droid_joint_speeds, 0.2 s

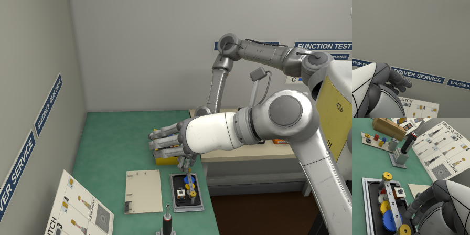R joints 71 62 -118 110 -9 -15 88, 534 -174 883, 3 2 -100, 60 80 3, 31, tips 15 27 134, 26 74 135, 7 74 136, -11 43 71. L joints 45 75 -7 135 68 -79 105, 586 265 1394, 34 -66 -67, -90 -43 -3, 104, tips 9 10 133, 25 -112 135, 7 -113 135, -11 -113 131. Torso joints 832. Camera 600 762 1776, 0 -83 -56, -100 -2 4

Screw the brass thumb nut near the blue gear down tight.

[0.30, -0.27, -0.18, -0.91, -0.30, 2.11, -1.06, 0.71, 0.000, 0.000, 0.000, 0.000, 0.000, 0.000, 0.000, 0.000, 0.000, 0.000, 0.000, 0.000, 0.00, 0.00, 0.00, 0.00, 0.00, 0.00, 0.00, 0.00, 0.000, 0.000, 0.000, 0.000, 0.000, 0.000, 0.000, 0.000, 0.000, 0.000, 0.000, 0.000, 0.000]
